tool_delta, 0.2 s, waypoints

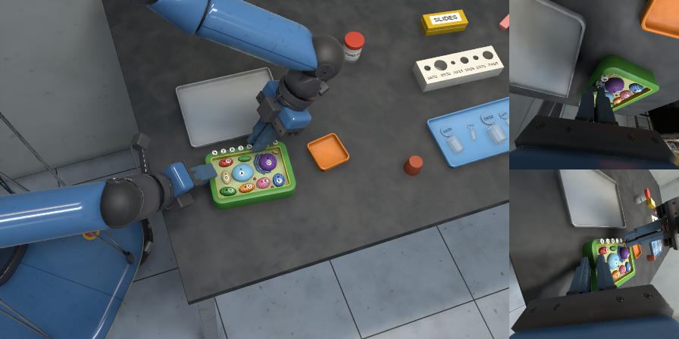R -58 967 476, 56 63 54, 67 -73 15, 16. L 42 951 539, -44 87 -23, 46 0 -89, 9. Camera 1004, 3 89 45, 100 -4 0

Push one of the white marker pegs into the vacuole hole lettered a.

R497493506503500501498 L500501496500500500498
